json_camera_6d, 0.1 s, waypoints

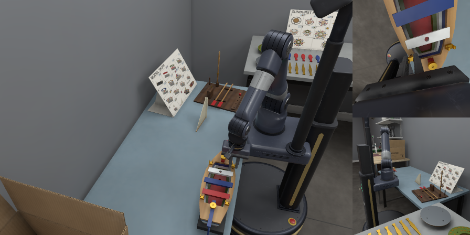R 253 208 1134, 4 77 63, -95 -16 25, 15. Base. Camera 1788, -4 -77 -64
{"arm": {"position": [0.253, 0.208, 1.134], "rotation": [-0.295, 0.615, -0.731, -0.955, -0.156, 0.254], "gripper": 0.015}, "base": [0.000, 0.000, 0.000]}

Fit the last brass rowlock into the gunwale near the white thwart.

{"arm": {"position": [0.253, 0.211, 1.137], "rotation": [-0.295, 0.615, -0.731, -0.955, -0.156, 0.254], "gripper": 0.000}, "base": [0.000, 0.000, 0.000]}
